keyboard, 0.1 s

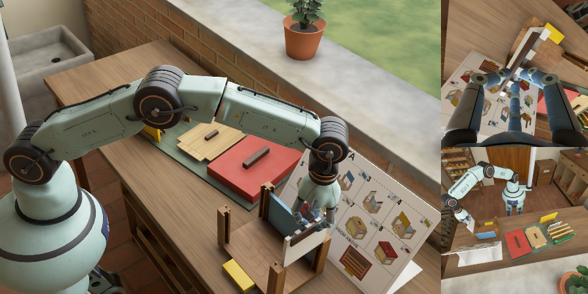R 219 866 710, 0 100 -1, -59 1 81, 18, tips 0 -16 148, 15 10 147, -14 10 147. Base. Camera 1131, 0 66 75, 100 0 0

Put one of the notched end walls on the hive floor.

> f11 x15
